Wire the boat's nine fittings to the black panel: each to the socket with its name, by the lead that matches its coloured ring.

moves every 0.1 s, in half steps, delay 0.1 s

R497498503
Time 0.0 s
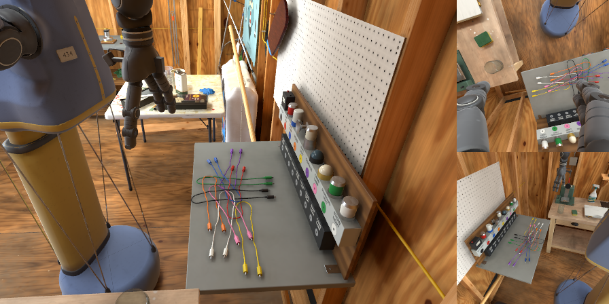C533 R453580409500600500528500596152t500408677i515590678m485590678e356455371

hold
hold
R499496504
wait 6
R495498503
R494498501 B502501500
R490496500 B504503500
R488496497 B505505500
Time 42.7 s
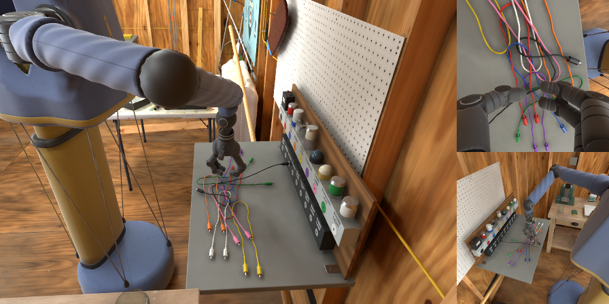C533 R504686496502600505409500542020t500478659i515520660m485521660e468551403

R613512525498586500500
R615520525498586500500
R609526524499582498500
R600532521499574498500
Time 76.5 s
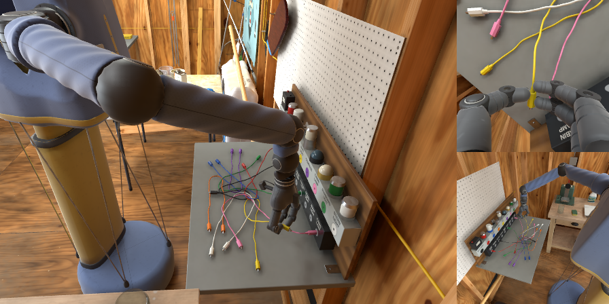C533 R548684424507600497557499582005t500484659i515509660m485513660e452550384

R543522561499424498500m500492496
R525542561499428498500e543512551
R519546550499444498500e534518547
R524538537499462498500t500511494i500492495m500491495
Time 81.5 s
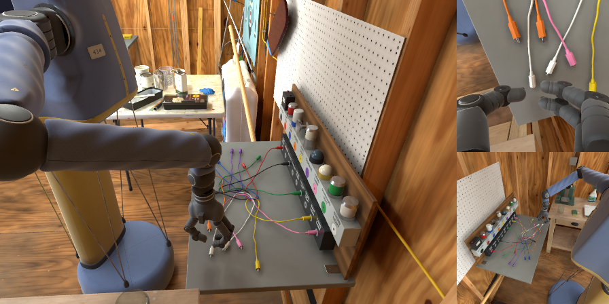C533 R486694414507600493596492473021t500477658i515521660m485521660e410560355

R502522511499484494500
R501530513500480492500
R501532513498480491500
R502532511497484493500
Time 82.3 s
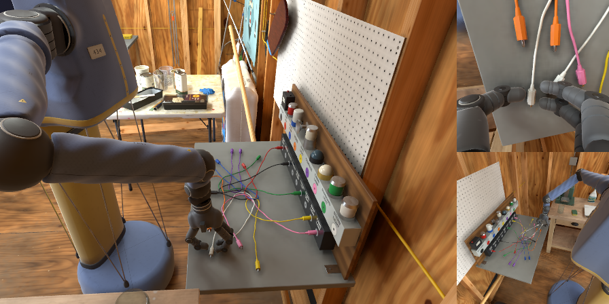C533 R487706417514599493598485491021t500477658i515521660m485521660e409566356

R498502501
hold
hold
R499496504t500505500i500495500m500496500
R501496506m500495500
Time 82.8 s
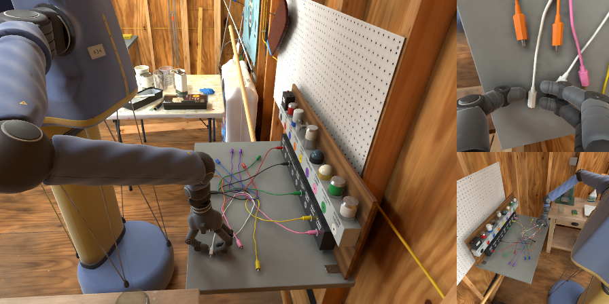C533 R487707417515599493598485491021t500477658i515521660m485521660e409567356

Rt500505500i500495500m500495500
Rt500503500i500495500m500495500
Rt500503500i500495500m500495500
Rt500503500i500495500m500495500
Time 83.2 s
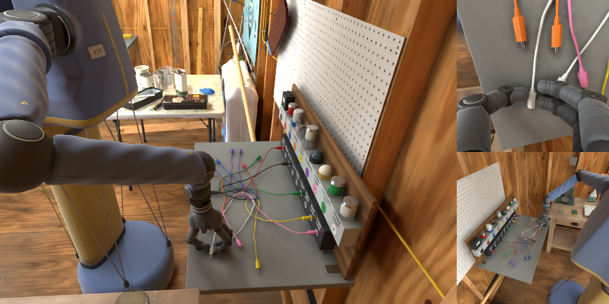C533 R487707418515599493598485491011t500482658i515516660m485516660e410567356

Rt500499500i500494500m500499500
Ri500494500
Ri500494500
Ri500494499
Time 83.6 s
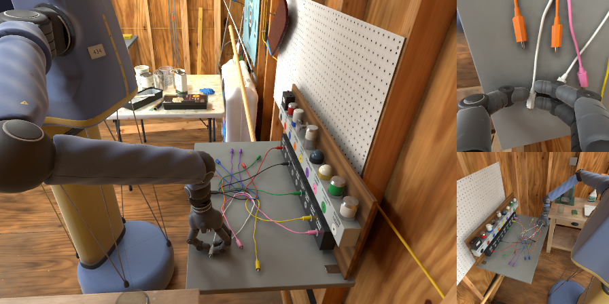C533 R487707417515599493598485491007t500483659i515510661m485514661e410567356

Rt500501500i500499499m500499500
Rt500505499i500498498m500496499
Rt500505498i500498498
hold
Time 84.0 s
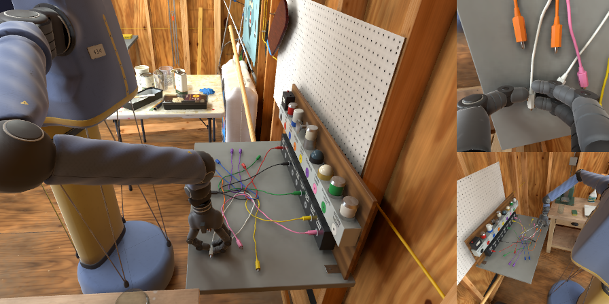C533 R487707417515599493598485491005t500482659i515507660m485514661e410567356

Rm500496498
Rt500504498i500497498
Ri500496498
Rt500505498m500495498
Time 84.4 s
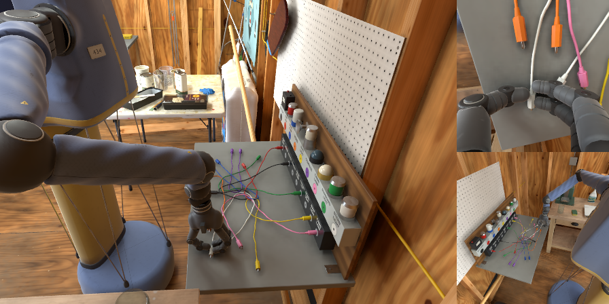C533 R487707417515599493598485491004t500483659i515507660m485513661e410567356

hold
Rt500506497i500495497m500495497
hold
R498496501t500507497i500494497m500494497
R498480501
R501462502501498502500t500508496m500493497
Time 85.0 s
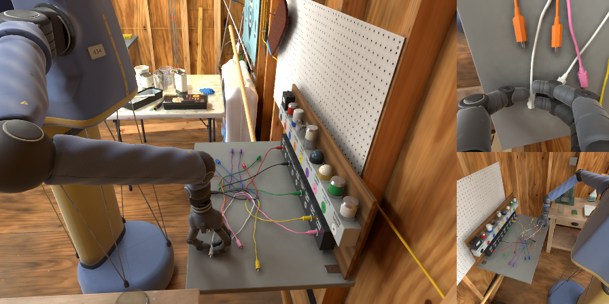C533 R487707417515599493598485491004t500484659i515507660m485513660e410567356

R511440507502494511500t500509495i500493496m500492496
R526426512500488518500e549456518
R562436527498468516500t500510495i500492496m500491496e578458535
R595454543497448512500i500492495e595472549
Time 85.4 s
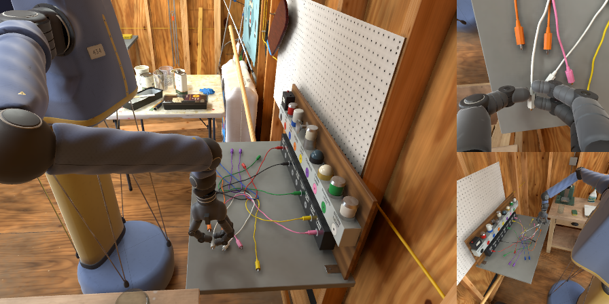C533 R490695418508600495600491496004t500484659i515507660m485513661e414561357

R609470550497438505500t500511494i500491495m500490495e601476559
R614476549498434501500
R612478549498434501500
R610478548498436501500t500512493i500490494m500489494
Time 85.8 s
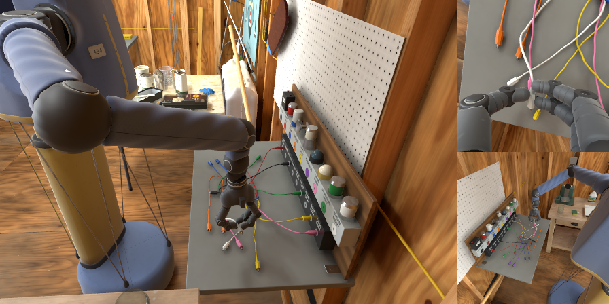C533 R513688427505600496592497539003t500484659i515506661m485513661e434555369

R612480549498436500500e584480573
R611480551499434498500t500513492i500489494m500488494
R608484554497432497500
R601494559497428497500
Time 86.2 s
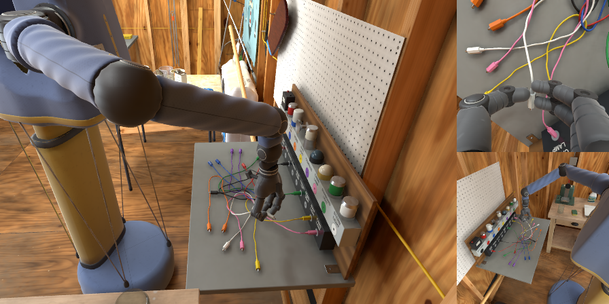C533 R538684438505600498562499578003t500484659i515506661m485513661e454550385

R577520567497428497500t500515491i500488493m500487493
R547542571497430497500e558512577
R529548560499446498500
R525540543499466498500t500516490i500487492m500486492
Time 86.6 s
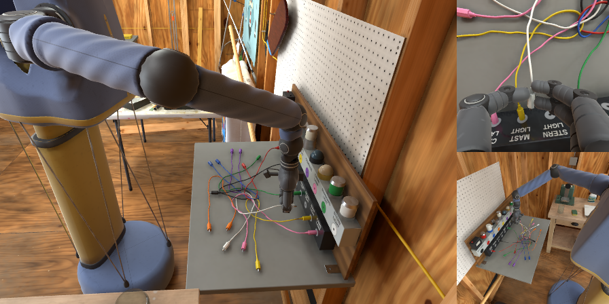C533 R555689451506600499513500599003t500484659i515506661m485513661e469550403

R527526523500484498500
R530512511500494498500t500517489i500486491m500485491
R518504502
R503500503
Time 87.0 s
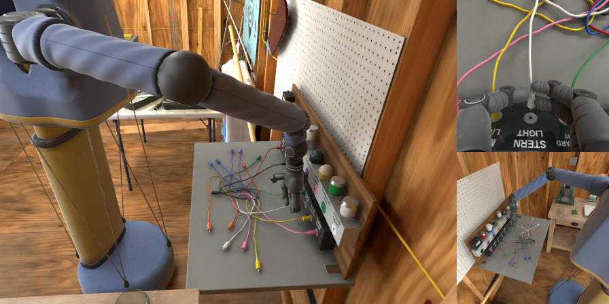C533 R562695457506600500496500600003t500484659i515506661m485513661e474554412

Rt500519488i500485491m500484491
hold
Rt500519487i500485490m500483490
R506496501
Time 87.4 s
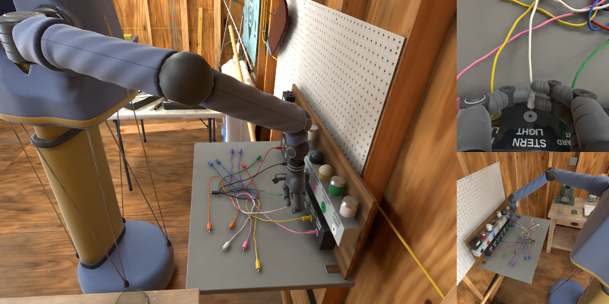C533 R563695457507600500496501600003t500484660i515506661m485513661e474554412

R516492502t500520486i500483489m500482489
R520492503
R520494503t500521486m500481489
R520496503
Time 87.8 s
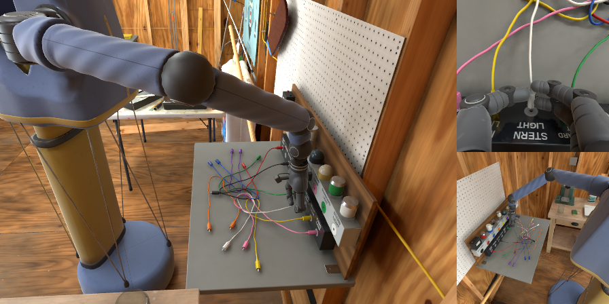C533 R566695457507600500496500600002t500484660i515506661m485513661e476555414

R524496504
R522496503
hold
hold
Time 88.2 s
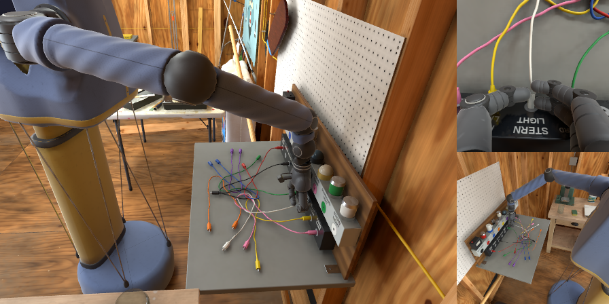C533 R568695457506600500496500600002t500485660i515506661m485513661e477556417

hold
R508496502m500482490
R502496500t500513491i500492493m500489493
R502496500502500500500t500501497i500506497m500501497
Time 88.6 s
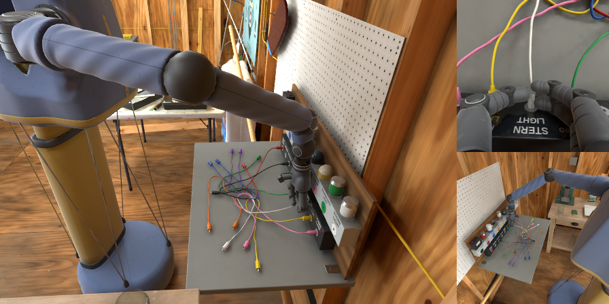C533 R568695457507600500496501600002t500485660i515506661m485513661e477556417

Rt500494500i500514499m500507499
Rt500493501i500515500m500508500
Rt500493501m500507501
Rt500497500i500504501m500503501
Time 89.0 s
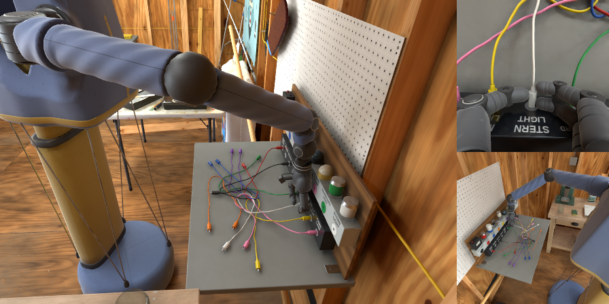C533 R569695457506600501496500600014t500481659i515516660m485518660e477556416

R495490503t500500499e504496507
R491472504i500499500m500499500
R482454508498496500500
R457452535500478500500
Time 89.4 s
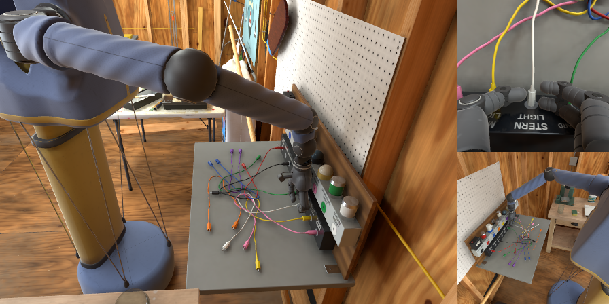C533 R568692457507600501496500600020t500478658i515521661m485521660e476553415

R437456567502458500500
R422470588502444500500e498462500
R415482599501436502500e506466512
R412492603501434502500e510476519
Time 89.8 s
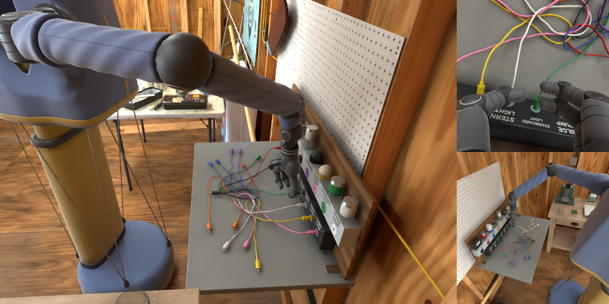C533 R556684470507600503469499595019t500478658i515520660m485520660e474543412

R416494606503434503500e515478530
R410502604503432505500e519484540
R412500603503432505500t500499501i500501500m500501500e521486542
R414504603501434502500t500499501e525490551
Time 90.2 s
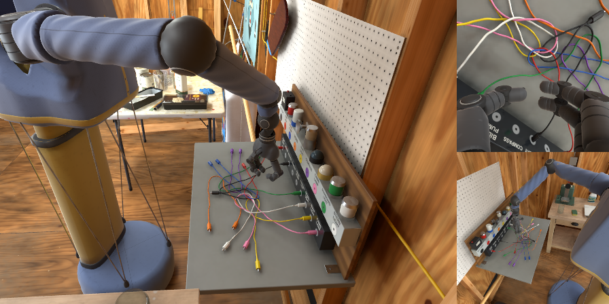C533 R537683492502600506427498568019t500478658i515520660m485520660e477537418

R414510605501434502500t500499500e529494562
R414512603501432504500e531498571
R415512601501432504500e531498579
R415518601501434502500e531502587
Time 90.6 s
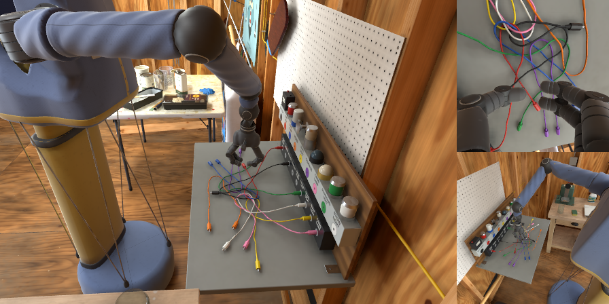C533 R518686514497600506403496523021t500478659i515521661m485521660e483534431

R415520601500436502500e531506598
R418520596499438504500e528508601
R426520587499444504500e523510596
R443516567500458502500e515512575
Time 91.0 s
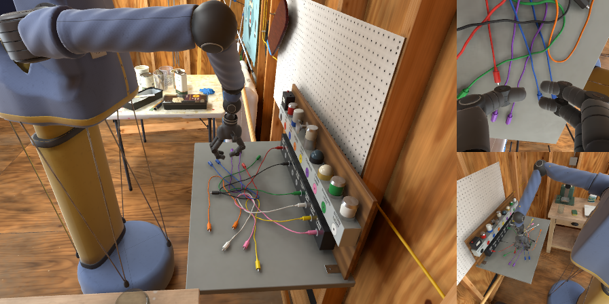C533 R500690536492600503404493474021t500477659i515521661m485521660e489534453

R461512544500472500500e509508549
R481506520502486500500
R494500507
hold
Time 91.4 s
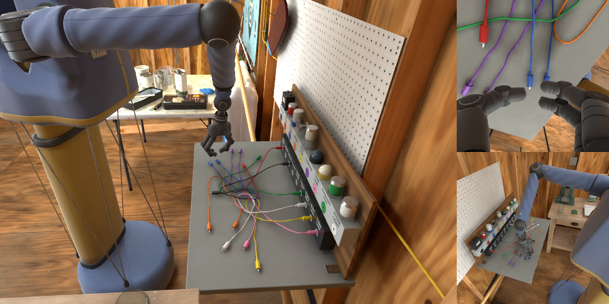C533 R491693546491600501413492452021t500477659i515521661m485521660e492535465

hold
R505522495497500505500
R511544490491498510500e506554512
R510548492493498511500e505570497
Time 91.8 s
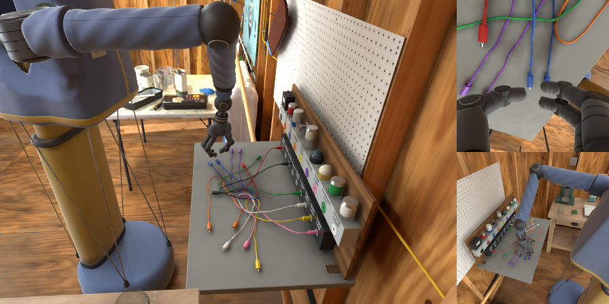C533 R492695545489599500413491452021t500477659i515521661m485521660e492537465

R508538494496500507500
R501532496
R498524501
R498512501
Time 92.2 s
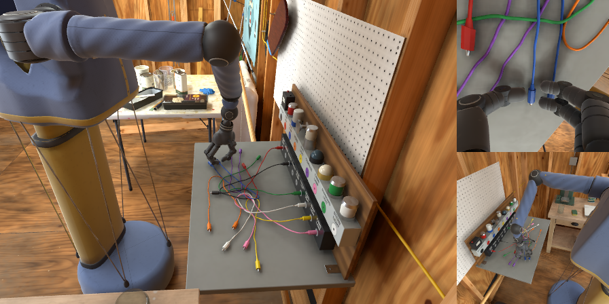C533 R494705543483598497414484452021t500477659i515521661m485521660e493549466

hold
R500500502
hold
hold
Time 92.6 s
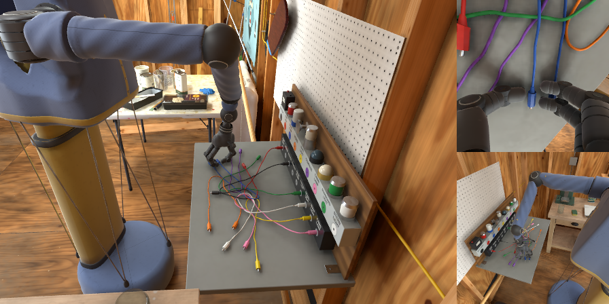C533 R493707543483599497414484452021t500477659i515521661m485521660e493550466

R498498501
Rt500505501i500494500m500495500
R497498503
Rt500505500m500495500
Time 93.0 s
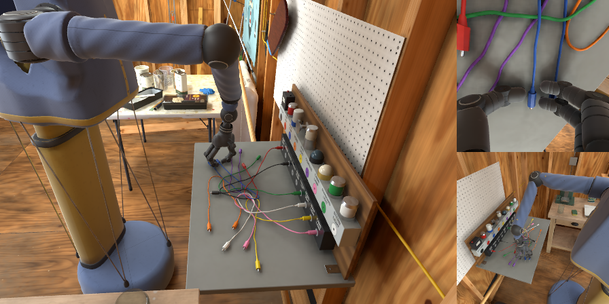C533 R493707543483599497414484452020t500478659i515521661m485520660e493550466

Rt500504500i500494500m500495500
Rt500503500i500494500m500495500
Rt500503500m500495500
Rt500498499i500494499m500500499
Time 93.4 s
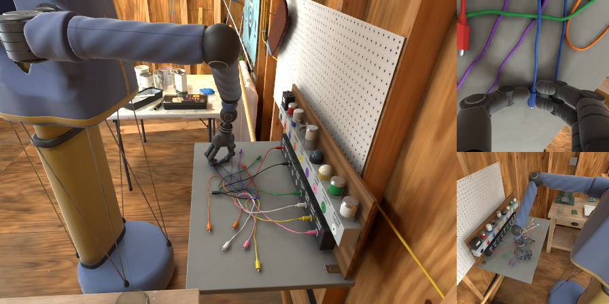C533 R493707543483599497414484452008t500484659i515513661m485515661e493550467

Rt500503497i500496498m500496498
hold
Rt500505498
hold
